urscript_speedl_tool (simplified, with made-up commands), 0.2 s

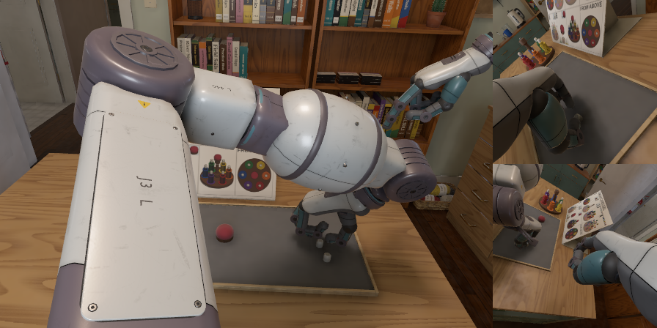R 400 279 664, 0 100 0, -95 0 30, 0, tips 44 96 117, 40 136 150, 8 50 80. L 174 503 537, 0 100 1, 93 0 -37, 11, tips 24 -36 133, 26 -81 135, 9 -55 92. Camera 530, 1 50 86, 100 -3 0

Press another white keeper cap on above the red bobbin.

right: speedl(in_tool([0.000, 0.000, 0.000, 0.00, 0.00, 0.00]), a=5)
right: rq_move(255)
right: set_thumb([0.000, 0.000, 0.000])
right: set_index([0.000, 0.000, 0.000])
right: set_middle([0.000, 0.000, 0.000])
left: speedl(in_tool([0.001, 0.001, 0.044, 0.00, 0.00, 0.00]), a=5)
left: rq_move(231)
left: set_thumb([0.000, 0.000, 0.000])
left: set_index([0.000, 0.000, 0.000])
left: set_middle([0.000, 0.000, 0.000])
